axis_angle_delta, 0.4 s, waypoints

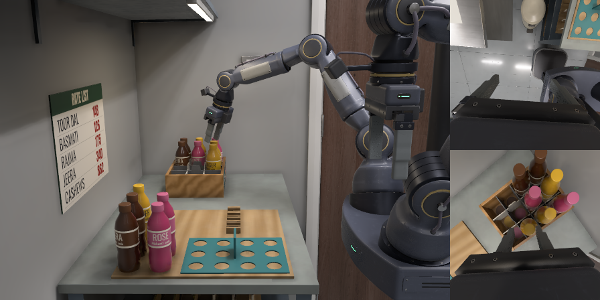R 562 -490 199, 29 -17 -94, -51 -86 0, 45. L 218 381 336, 0 0 -100, 0 -100 0, 110. Base. Camera 437 1048 510, 5 -97 -23, -100 -5 -2

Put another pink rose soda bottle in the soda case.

right position: 2.2 15.3 1.6; rotation: 0.05 0.10 0.99 6.4
left position: 0.0 0.0 0.0; rotation: -0.99 -0.14 -0.08 0.1
base: 0.0 0.0 0.0
